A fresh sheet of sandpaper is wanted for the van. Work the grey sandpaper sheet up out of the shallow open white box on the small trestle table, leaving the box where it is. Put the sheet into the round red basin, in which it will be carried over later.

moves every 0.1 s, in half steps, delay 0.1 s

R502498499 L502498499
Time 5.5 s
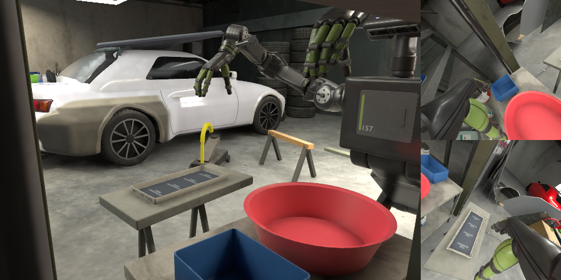C514 R505522523500600499420499440096t515488623i521606624m504606625r487607622l472604602e565501596 L555504402501600500580499559096t515512623i521394624m504394625r487393622l472396602e638490389

R496504506497502499500
R486512518495506498500
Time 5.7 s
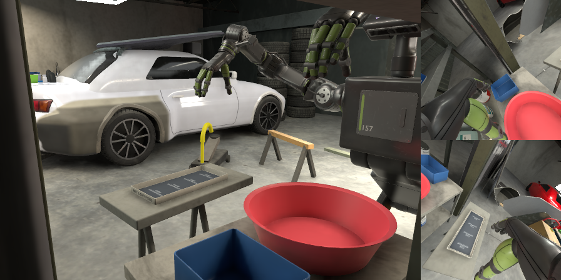C514 R505522523500600499420499440096t515488623i521606624m504606625r487607622l472604602e565501596 L555503402501600501580499559096t515512623i521394624m504394625r487393622l472396602e638490389

R476524529492510497500
R466538536489512496500
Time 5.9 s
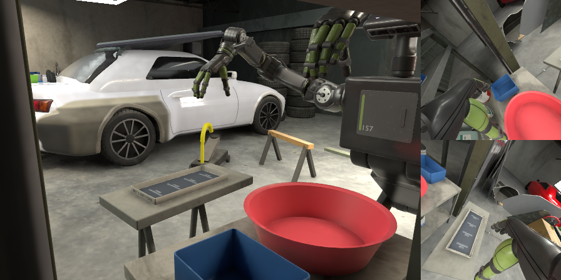C514 R503524525501600497418498442096t515488623i521606624m504606625r487607622l472604602e565504597 L555504402501600501580499559096t515512623i521394624m504394625r487393622l472396602e638490390

R460554532487512495500
R456568523486510493500
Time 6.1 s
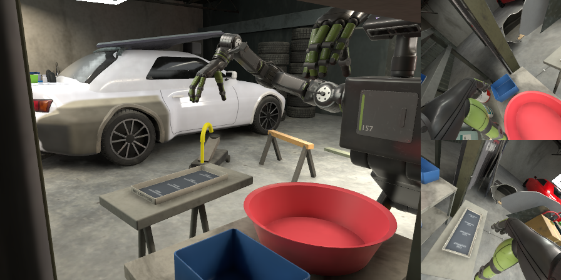C514 R498529529502600492416497447096t515488623i521606624m504606625r487607622l472604602e563511598 L555503402501600500580499559096t515512623i521394624m504394625r487393622l472396602e638490390

R456576505489506492500e458622471
R459582488492502493500e478570477
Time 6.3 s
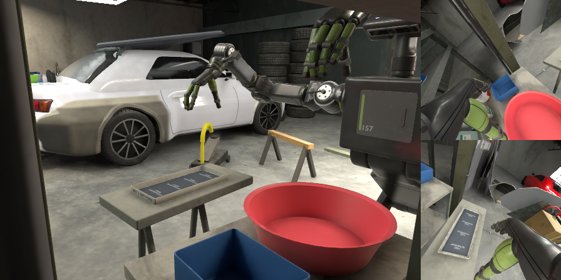C514 R493537531505599485414497450096t515488623i521606624m504606625r487607622l472604602e558527597 L555503402501600500580499559096t515512623i521394624m504394625r487393622l472396602e638490390

R465578472496500495500e484540481 L505498497
R469572457496496495500
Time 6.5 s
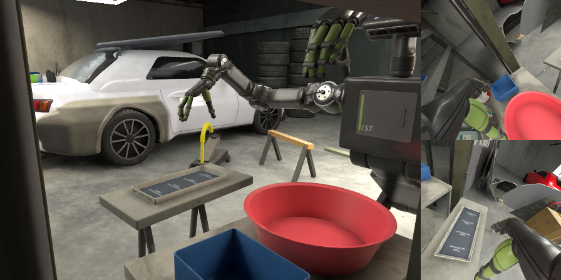C514 R489546529508598483413498450096t515488623i521606624m504606625r487607622l472604602e556535594 L555504402501600500580499559096t515512623i521394624m504394625r487393622l472396602e638490390

R471562443499492498500
R474556430503488501500
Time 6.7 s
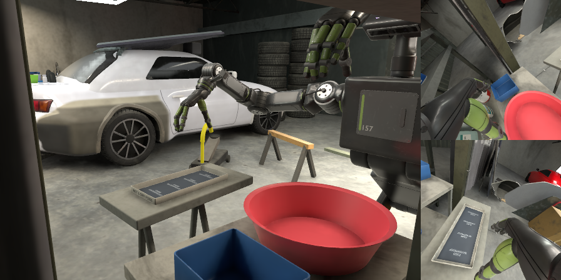C514 R485554524510598482414499448096t515488623i521606624m504606625r487607622l472604602e553540591 L555503402501600500580499559096t515512623i521394624m504394625r487393622l472396602e639490389

R478546420506486504500
R482536414510486506500
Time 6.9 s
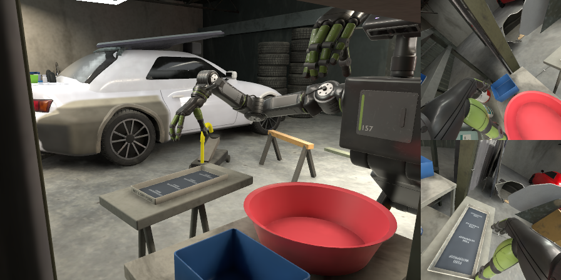C514 R482560516511598484417500444096t515488623i521606624m504606625r487607622l472604602e549546584 L555504402501600500580499559096t515512623i521394624m504394625r487393622l472396602e638490389

R484526410514484511500
R485520407518480516500
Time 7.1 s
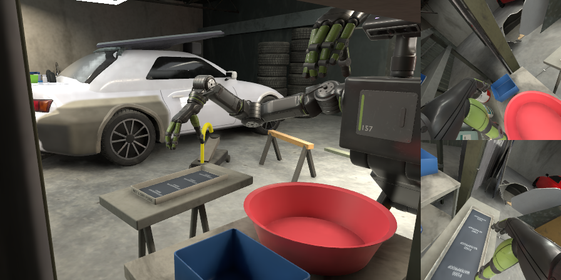C514 R480564507509599489420500440096t515488623i521606624m504606625r487607622l472604602e544550576 L555504402501600500580499559096t515512623i521394624m504394625r487393622l472396602e638490389

R488534424516482515500
R494560450510490511500
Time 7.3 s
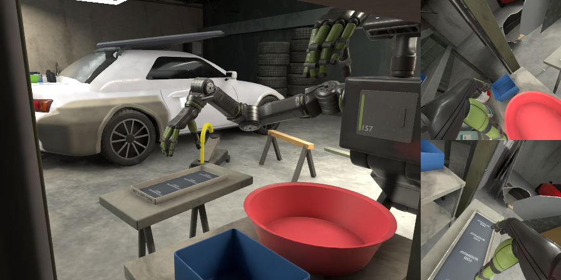C514 R478567497504600496425500434096t515488623i521606624m504606625r487607622l472604602e540552566 L555504402501600500580499559096t515512623i521394624m504394625r487393622l472396602e638490389

R497574475505496506500
R499568489502498504500
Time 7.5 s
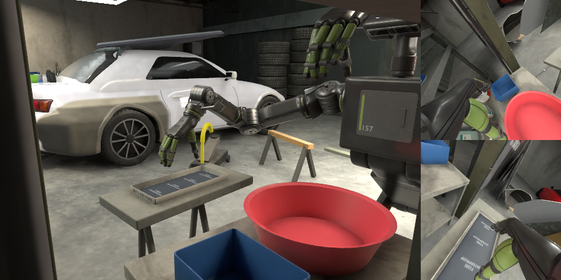C514 R477575493501600500427501432096t515488623i521606624m504606625r487607622l472604602e539555562 L555504402501600501580499559096t515512623i521394624m504394625r487393622l472396602e638490389

R503552496
R503536501
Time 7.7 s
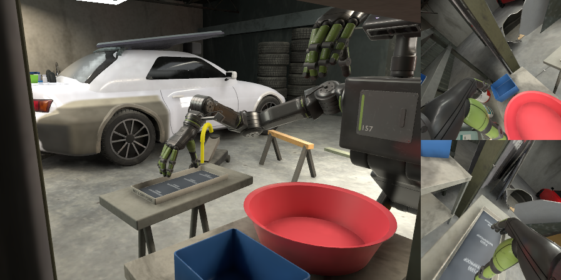C514 R477582492500600500428500431096t515488623i521606624m504606625r487607622l472604602e541558562 L555503402501600500580499559096t515512623i521394624m504394625r487393622l472396602e638490390

R503520501
R502506499
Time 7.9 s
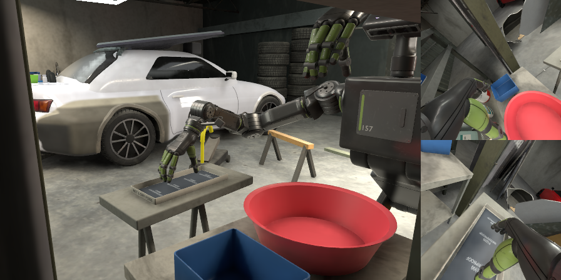C514 R477586492500600500427500431096t515488623i521606624m504606625r487607622l472604602e542559563 L555503402501600500580499559096t515512623i521394624m504394625r487393622l472396602e638490390

hold
hold
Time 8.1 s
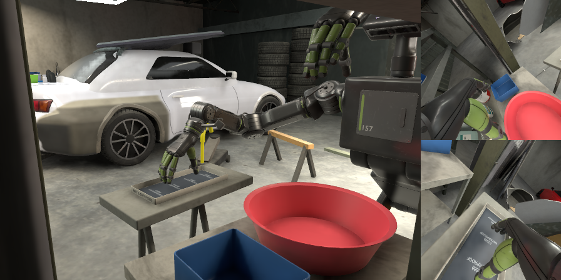C514 R477586492500600500427500431096t515488623i521606624m504606625r487607622l472604602e542560563 L555504402501600500580499559096t515512623i521394624m504394625r487393622l472396602e638490389

hold
hold
R504494500
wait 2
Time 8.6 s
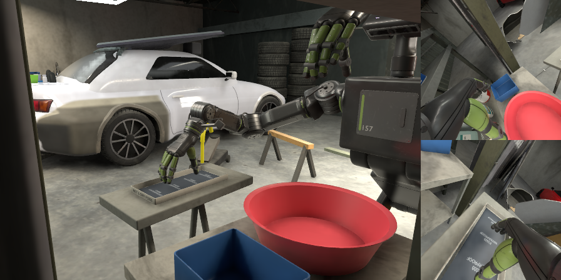C514 R477586492500600500427500431096t515488623i521606624m504606625r487607622l472604602e542560563 L555504402501600500580499559096t515512623i521394624m504394625r487393622l472396602e638490389

R503496501
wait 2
R502502499
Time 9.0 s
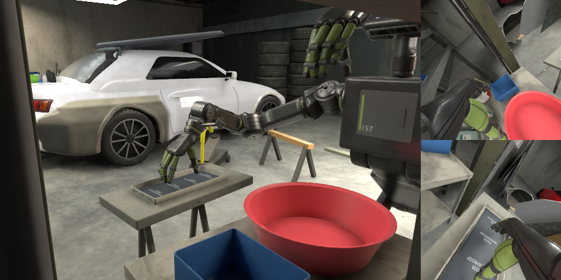C514 R477586493500600500427500431096t515488623i521606624m504606625r487607622l472604602e542560563 L555504402501600500580499559096t515512623i521394624m504394625r487393622l472396602e638490389

R502508499
R502514499
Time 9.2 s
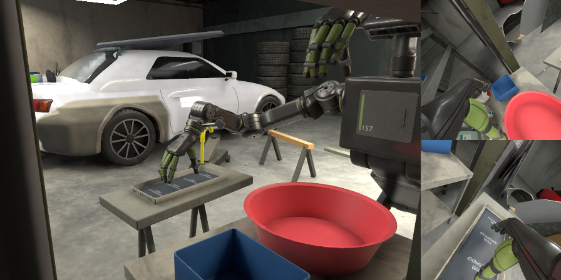C514 R477586493500600500427500431096t515488623i521606624m504606625r487607622l472604602e542560563 L555504402501600500580499559096t515512623i521394624m504394625r487393622l472396602e638490389

R501514502
R501512502
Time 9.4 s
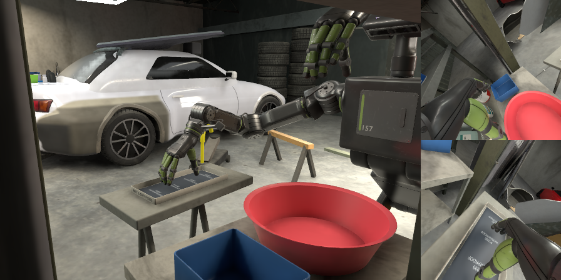C514 R477588493500600500427500431096t515488623i521606624m504606625r487607622l472604602e542561563 L555504402501600500580499559096t515512623i521394624m504394625r487393622l472396602e638490389

R501506502
R502504499500502500500
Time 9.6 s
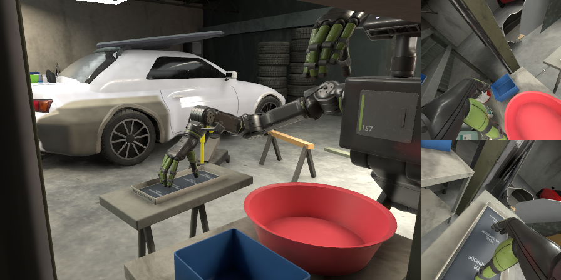C514 R477590493500600500427500431096t515488623i521606624m504606625r487607622l472604602e543561563 L555504402501600500580499559096t515512623i521394624m504394625r487393622l472396602e638490389

R502504499
R502504499500500500500
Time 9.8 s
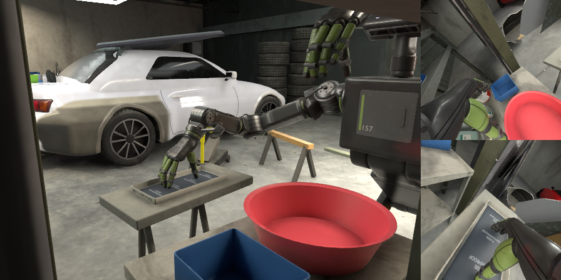C514 R476590493500600500427500432096t515488623i521606624m504606625r487607622l472604602e543561563 L555504402501600500580499559096t515512623i521394624m504394625r487393622l472396602e638490389

R503506501
hold
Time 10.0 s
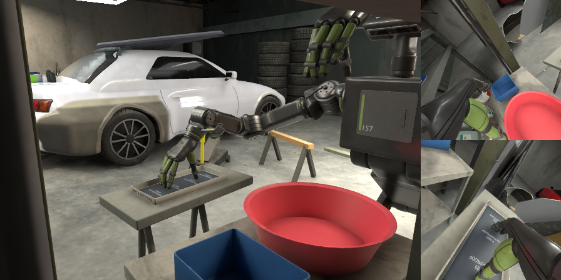C514 R476590493500600500427499432096t515488623i521606624m504606625r487607622l472604602e543562564 L555503402501600500580499559096t515512623i521394624m504394625r487393622l472396602e638490389

hold
hold
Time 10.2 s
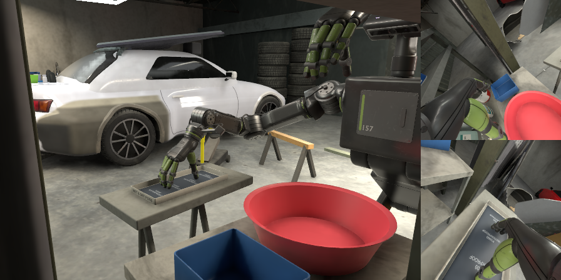C514 R476591493499600499427499432096t515488623i521606624m504606625r487607622l472604602e543562564 L555503402501600500580499559096t515512623i521394624m504394625r487393622l472396602e638490390

R503506501
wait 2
R504506500t500503501i500498501m500498501r500493500l500495503
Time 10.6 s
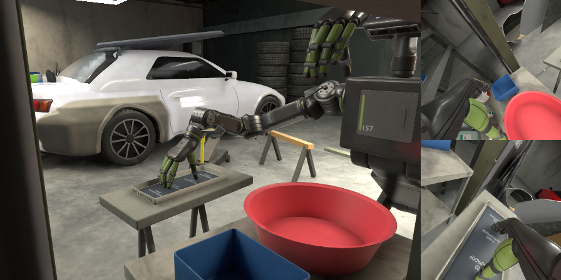C514 R476591493499600499427498432096t515488623i521606624m504606625r487607622l472604602e543562564 L555504402501600500580499559096t515512623i521394624m504394625r487393622l472396602e638490390

Rt500510503i500495502m500496501
R505506502t500525504i500488503m500491501
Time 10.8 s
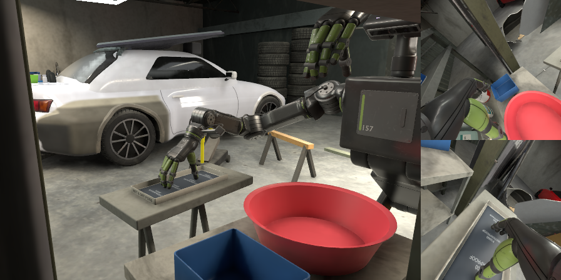C514 R476591493499600499427498432096t515489623i521604625m504606625r488602622l472602604e543562564 L555504402501600500580499559096t515512623i521394624m504394625r487393622l472396602e638490390

Rt501538503i499481504m500486501r500498500l500498501
R505508502t502541501i499482503m500485501r500497500l500498501
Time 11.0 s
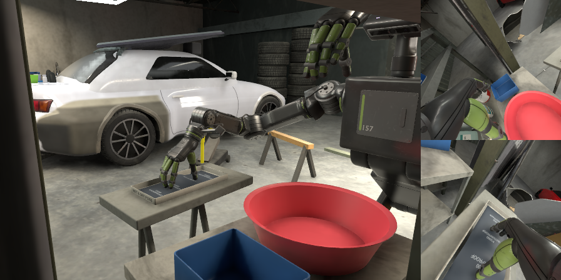C514 R477590493499600499427499432086t514498626i521596627m504602625r488600622l472599605e543562564 L555503402501600500580499559096t515512623i521394624m504394625r487393622l472396602e638490390

R505510502t502535498i500485501m500490500r500496500l500497501
R504510503t503526496i500489499m500493500r500495500l501497502
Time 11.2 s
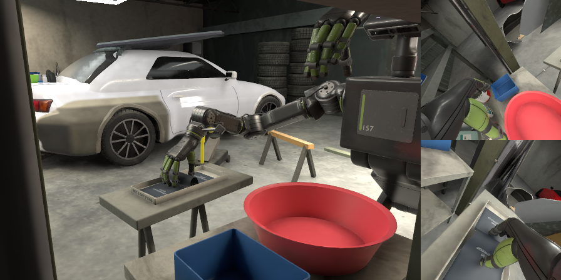C514 R477590493500600500427500432055t514519627i520586629m504592626r488598622l472598606e543561564 L555503402501600500580499559096t515512623i521394624m504394625r487393622l472396602e638490390

R504510503t503528488i500473492m500475497r500489500l501492503
R506508504t502515491i500477493m500480497r500491500
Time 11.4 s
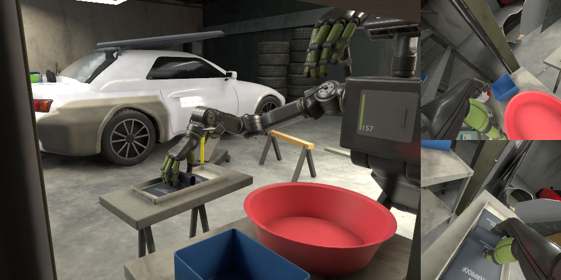C514 R477590493499600499427499432032t516537624i520582628m504586626r488594622l472596607e543561564 L555504402501600500580499559096t515512623i521394624m504394625r487393622l472396602e638490390

Rt499489500i500496497m500496499r500497500l500497501
R505500502t498472506i501513501m500508501r500494500l499496500
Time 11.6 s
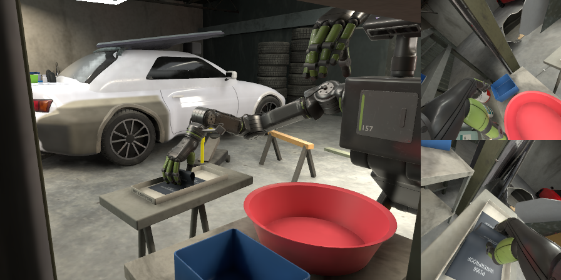C514 R477591493500600500427499432005t517547618i520564623m504570623r488587622l473588610e543562565 L555504402501600501580499559096t515512623i521394624m504394625r487393622l472396602e638490390

R505500502t498463506i501522502m500516502r500499500l499503499
R505500502i501514502m500508502r500496500l499499499
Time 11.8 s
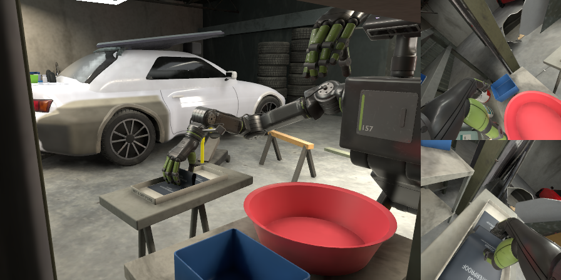C514 R477591494500600500427500432032t516527623i521573624m504577624r488585622l473584611e543561565 L555503402501600500580499559096t515512623i521394624m504394625r487393622l472396602e638490390

R505502502t499482500i500509501m500504501l499502499
R505504502t500502500i500499500r500495500
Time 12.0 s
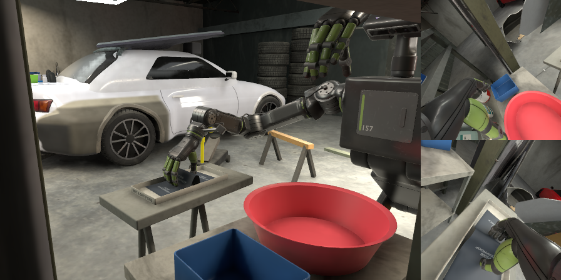C514 R478590494500600500427500432058t515510625i521584626m504583625r488584622l473584611e544561565 L555503402501600500580499559096t515512623i521394624m504394625r487393622l472396602e638490390

Rt501524497i499490499m500496499r500494500l499496498
R505506502t503539492i499482498m500492499
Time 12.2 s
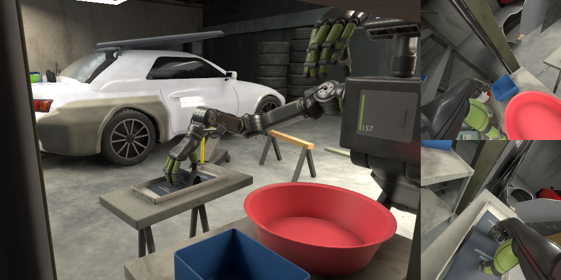C514 R478590494499600500427499432058t515511624i521583625m504584625r488581622l473583611e544561566 L555503402501600500580499559096t515512623i521394624m504394625r487393622l472396602e638490390

R505506502t504542486i499480496m500489498
R506504504t503529488i500481496m500489498r500495500l500497499
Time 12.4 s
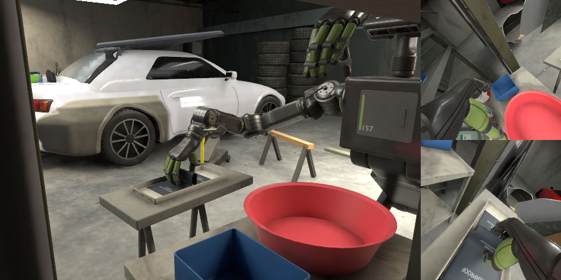C514 R478591494499600499427499432023t517538620i520573624m504577624r488578622l472579609e544561566 L555504402501600500580499559096t515512623i521394624m504394625r487393622l472396602e638490390

R506504504t501516494i500485497m500490499r500492500l500494500
Ri500487497m500492499r500491500l500492500
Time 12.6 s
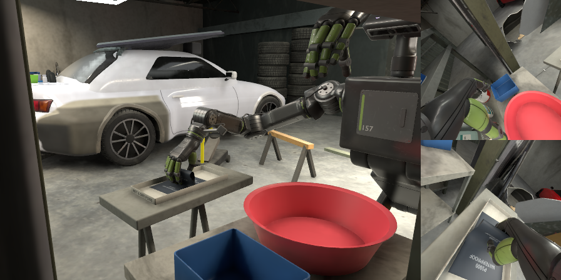C514 R478591494500600500427499432000t518553614i520565623m504570623r488575622l472577609e544561566 L555504402501600501580499559096t515512623i521394624m504394625r487393622l472396602e638490390

R505504502t500508497i500486496m500493499r500493500l500493500
R506504504t500510496i500485496m501493499r500494500l500494500
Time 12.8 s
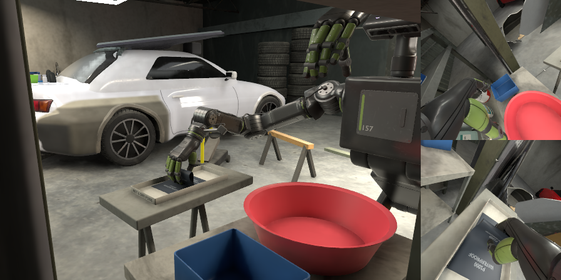C514 R478591494499600499427499432000t518554615i520565623m504567623r488569622l472571609e544561566 L555503402501600500580499559096t515512623i521394624m504394625r487393622l472396602e638490390

R506506504l500496500
R506506504t500511495i500484495m500493498r500497500l500497500
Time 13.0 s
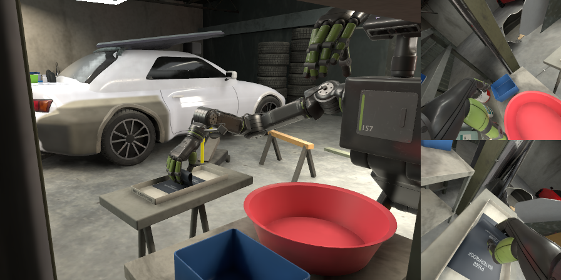C514 R479591495499600499427499432000t519554615i521565624m504566624r488566622l472568609e544561567 L555504402501600500580499559096t515512623i521394624m504394625r487393622l472396602e638490390

Rt500512494i499482494m500492497r500497500l500497500
hold
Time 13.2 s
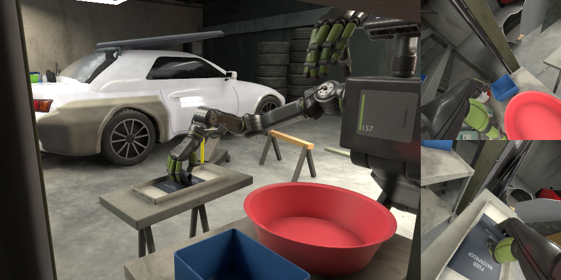C514 R479591495499600499427499432000t519555616i521565624m504566624r488564622l472566609e544561567 L555503402501600500580499559096t515512623i521394624m504394625r487393622l472396602e638490390

Rm500492498
Rt501512493i500481494m501492498r500498500l500499500
Rt501513493m501491497
